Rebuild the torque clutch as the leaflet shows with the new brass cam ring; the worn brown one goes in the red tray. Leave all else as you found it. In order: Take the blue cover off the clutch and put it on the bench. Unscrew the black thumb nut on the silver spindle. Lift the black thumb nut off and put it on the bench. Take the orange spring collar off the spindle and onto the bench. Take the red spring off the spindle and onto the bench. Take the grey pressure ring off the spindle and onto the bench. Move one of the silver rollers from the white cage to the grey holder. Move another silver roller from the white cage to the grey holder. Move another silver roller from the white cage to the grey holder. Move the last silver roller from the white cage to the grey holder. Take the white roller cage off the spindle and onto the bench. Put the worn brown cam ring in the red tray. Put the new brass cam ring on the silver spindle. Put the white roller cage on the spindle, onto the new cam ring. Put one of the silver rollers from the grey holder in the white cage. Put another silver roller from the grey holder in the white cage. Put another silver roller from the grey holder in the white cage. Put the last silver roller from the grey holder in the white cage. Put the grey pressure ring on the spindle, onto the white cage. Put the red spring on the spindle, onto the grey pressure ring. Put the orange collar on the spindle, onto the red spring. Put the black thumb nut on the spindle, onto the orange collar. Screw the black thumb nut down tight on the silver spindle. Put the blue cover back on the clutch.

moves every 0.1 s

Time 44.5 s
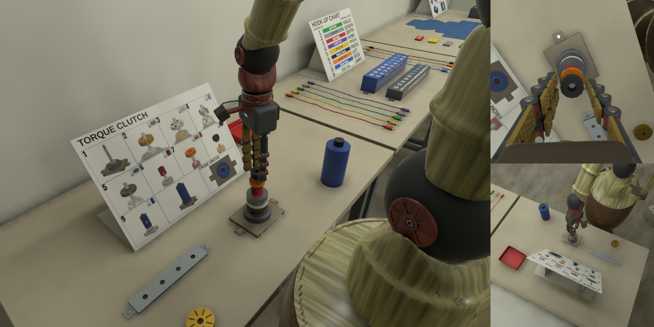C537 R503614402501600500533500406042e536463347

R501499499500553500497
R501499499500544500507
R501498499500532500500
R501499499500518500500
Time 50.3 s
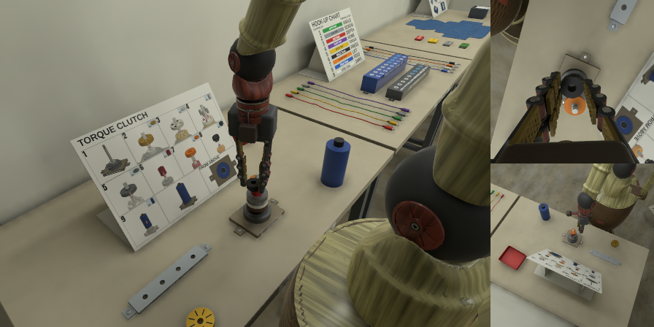C537 R500615388501600500404501528032e537461339

R493536462500519501500
R493539465500519501500
R494542468500518501500
R496544475500516501500
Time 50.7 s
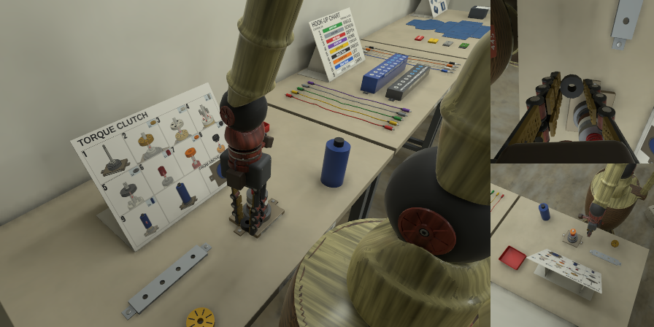C537 R497632373501600500415501553032e527467343

R498543483499514502500
R500535491499510502500
R501524497500505501507
R501513500
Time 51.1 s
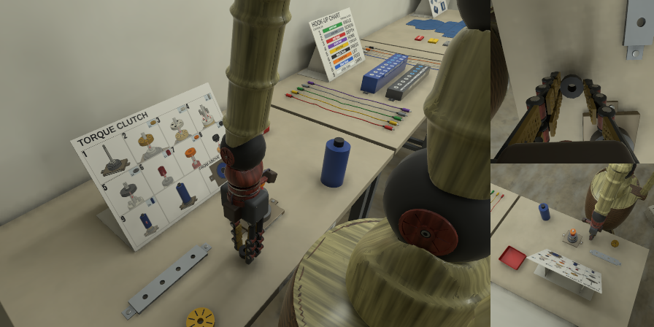C537 R496647368500600499424500565032e517477350

R501507500501500500514
R501502500500500500510
R501500500
hold
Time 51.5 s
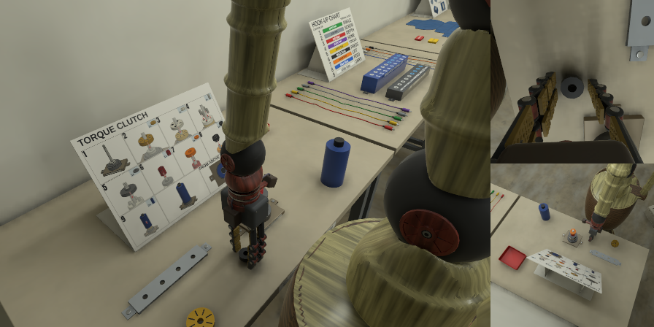C537 R496649368500600500424500565045e515479351

hold
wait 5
R502499501
hold
R502499501
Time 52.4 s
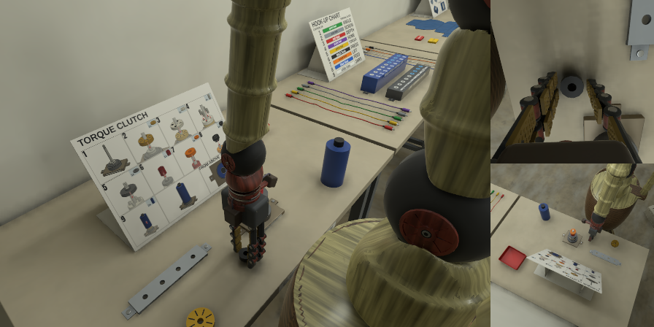C537 R496649369500600500424500565042e515479352

hold
hold
R501491500
R501482500500501501516
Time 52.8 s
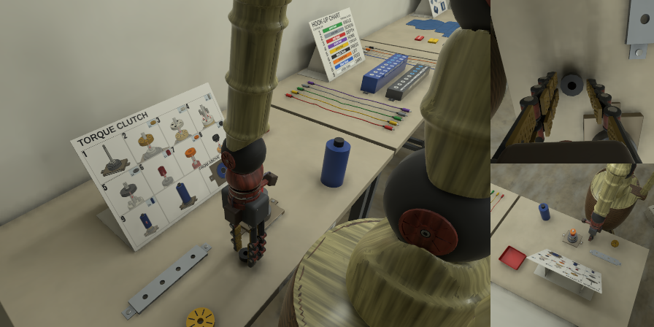C537 R496647369500600500424500565042e516478351

R501469500500505501500
R501459500500511500500
R501452502500520500500
R502451505500528500500
